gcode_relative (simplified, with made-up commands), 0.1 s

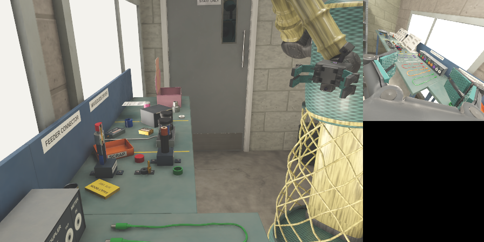R 622 120 309, 99 11 -8, 12 -99 9, 112. Base. Camera 1305 413 449, -60 -73 -33, -77 64 -3

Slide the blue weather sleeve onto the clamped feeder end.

G91 G1 X4.7 Y-4.7 Z3.3 A0.0 B0.3 C-1.1 S111.9
